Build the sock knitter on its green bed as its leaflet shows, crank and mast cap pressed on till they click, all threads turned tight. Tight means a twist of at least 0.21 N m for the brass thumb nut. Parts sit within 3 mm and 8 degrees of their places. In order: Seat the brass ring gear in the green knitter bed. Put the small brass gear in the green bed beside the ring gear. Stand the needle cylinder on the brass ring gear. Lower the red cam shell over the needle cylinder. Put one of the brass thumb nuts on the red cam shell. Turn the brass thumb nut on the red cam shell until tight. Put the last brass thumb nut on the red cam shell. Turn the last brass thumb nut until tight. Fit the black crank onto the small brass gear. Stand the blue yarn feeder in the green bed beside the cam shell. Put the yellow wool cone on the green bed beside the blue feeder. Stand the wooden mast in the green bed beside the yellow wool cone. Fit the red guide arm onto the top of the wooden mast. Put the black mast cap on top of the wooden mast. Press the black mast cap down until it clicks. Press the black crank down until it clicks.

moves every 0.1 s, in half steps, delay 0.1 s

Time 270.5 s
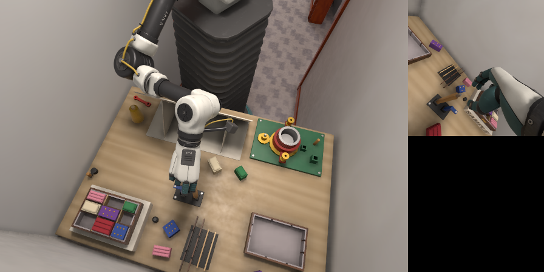C564 R482672298481598493494492401035t515522625i523572625m506572626r490540566l478539560e442649386

R395488476495520528500
R391498482498520526500
R390506486498520526500
R391514492500520525500
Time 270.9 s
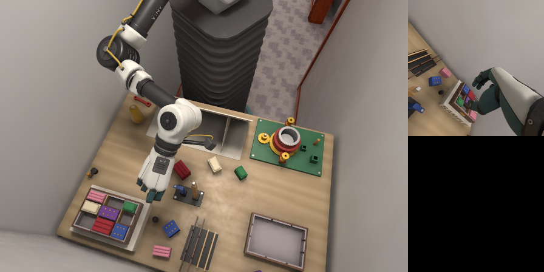C564 R459671293462592495482487402035t515522625i523572625m506572626r490540566l478539560e434638385

R392520496499520522500
R390524502499520520500
R393528507498520518500
R394534513498518516500
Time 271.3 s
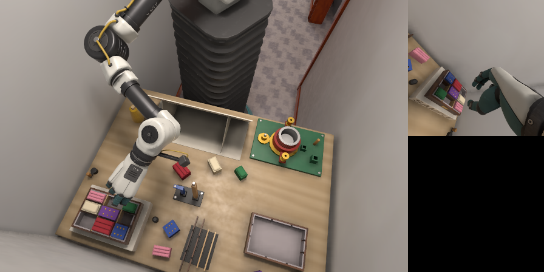C564 R435676292448585501471483406035t515522625i523572625m506572626r490540566l478539560e428630386

R395538518499516514500
R399542525497514512500
R402546530496514509500
R405550536496512507500
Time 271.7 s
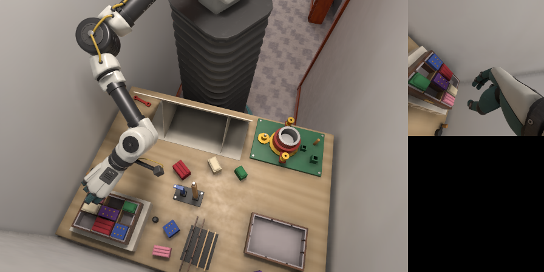C564 R414685296441580506462479410035t515522625i523572625m506572626r490540566l478539560e424625388

R408554541495510503500
R416558548497508497500
R423562553496506493500
R433568562497504489500
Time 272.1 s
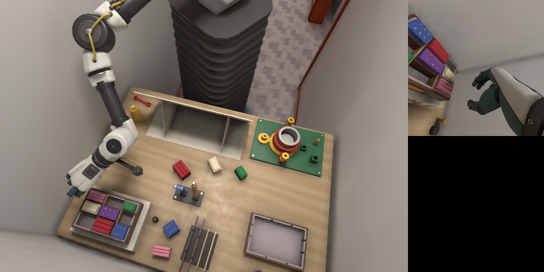C564 R393699305442581508455476414035t515522625i523572625m506572626r490540566l478539560e420624393

R445570567496504485500
R461570569496504481500
R475568568497502477500
R491552553499502479500
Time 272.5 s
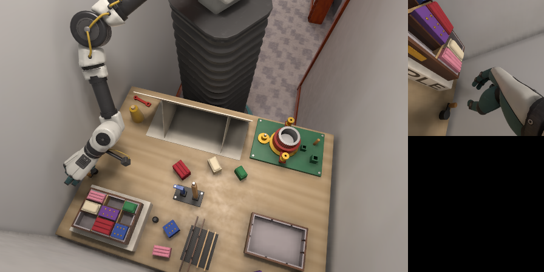C564 R384713317451587507451480415035t515522625i523572625m506572626r490540566l478539560e417625398

R501534537498500483500
R506514518498500489500
hold
R504494501
